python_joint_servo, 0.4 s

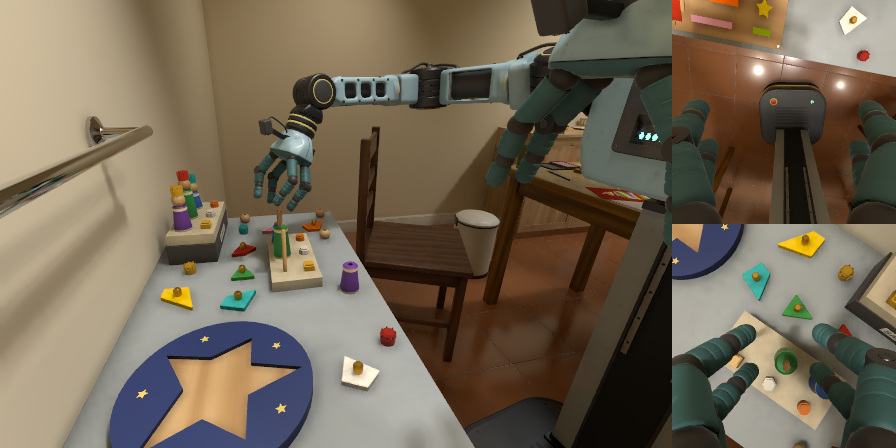R joints 70 77 -71 89 93 -59 74, 562 -417 157, 45 21 -87, 43 -90 0, 43, tips 19 -29 131, 19 30 131, -19 30 132, -19 -30 132. L joints 107 27 -86 98 -73 99 -17, 432 58 296, 0 0 -100, 0 -100 0, 112, tips 19 66 131, 19 -66 131, -19 -66 131, -19 66 131. Torso joints 624. Base. Camera 700 203 368, -37 -84 -39, -92 39 2
right.servo_j([1.215, 1.339, -1.246, 1.558, 1.619, -1.037, 1.299])
right.gripper.move(0.043)
right.move_thumb(0.019, -0.029, 0.131)
right.move_index(0.019, 0.030, 0.131)
right.move_middle(-0.019, 0.030, 0.132)
right.move_ring(-0.019, -0.030, 0.132)
left.servo_j([1.874, 0.473, -1.503, 1.707, -1.273, 1.734, -0.303])
left.gripper.move(0.112)
left.move_thumb(0.019, 0.066, 0.131)
left.move_index(0.019, -0.066, 0.131)
left.move_middle(-0.019, -0.066, 0.131)
left.move_ring(-0.019, 0.066, 0.131)
torso.move(0.624)
base.move(0.000, 0.000, 0.000)

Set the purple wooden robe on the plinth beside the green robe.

right.servo_j([1.192, 1.433, -1.227, 1.831, 1.661, -1.045, 1.276])
right.gripper.move(0.042)
right.move_ring(-0.019, -0.029, 0.131)
